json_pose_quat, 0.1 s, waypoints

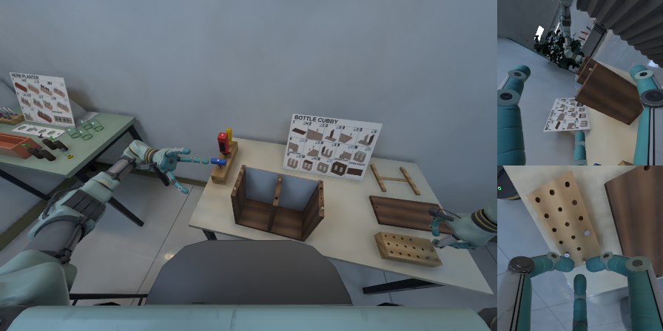R 284 -652 128, -1 1 -100, 46 -89 -1, 19, tips 0 -18 132, 15 9 132, -15 9 132. L 478 195 282, -33 -94 0, -81 29 -50, 142, tips 0 82 146, 71 -41 146, -71 -41 147. Base. Head 0 49. Camera 103 -2 728, 66 0 -75, 0 -100 0
{"right": {"position": [0.284, -0.652, 0.128], "rotation": [0.004, -0.971, -0.238, 0.002], "gripper": 0.019, "thumb": [0.000, -0.018, 0.132], "index": [0.015, 0.009, 0.132], "middle": [-0.015, 0.009, 0.132]}, "left": {"position": [0.478, 0.195, 0.282], "rotation": [0.449, 0.245, -0.664, 0.545], "gripper": 0.142, "thumb": [0.000, 0.082, 0.146], "index": [0.071, -0.041, 0.146], "middle": [-0.071, -0.041, 0.147]}, "base": [0.000, 0.000, 0.000], "head": [0.001, 0.852]}

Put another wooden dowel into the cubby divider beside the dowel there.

{"right": {"position": [0.275, -0.681, 0.095], "rotation": [0.001, -0.974, -0.226, 0.001], "middle": [-0.015, 0.008, 0.132]}, "left": {"rotation": [0.450, 0.244, -0.663, 0.546], "index": [0.071, -0.041, 0.147]}, "base": [0.000, 0.001, 0.000], "head": [0.014, 0.849]}
